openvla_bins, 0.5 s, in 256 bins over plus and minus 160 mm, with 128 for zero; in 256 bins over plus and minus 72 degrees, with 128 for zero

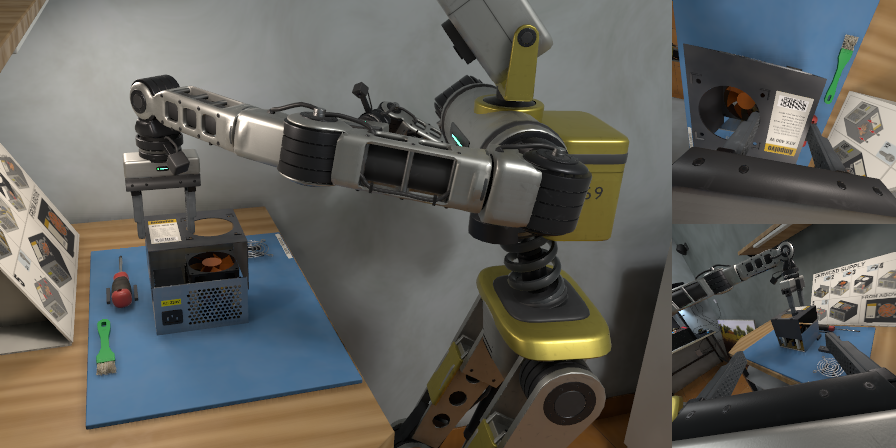R -3 -148 1367, -55 38 -74, -83 -20 51, 110. L -270 5 1112, -3 92 40, -95 9 -28, 65. Base. Camera 612, 2 -92 -40

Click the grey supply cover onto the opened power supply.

128 128 128 128 128 128 255 127 166 144 128 129 128 127 128 128 128
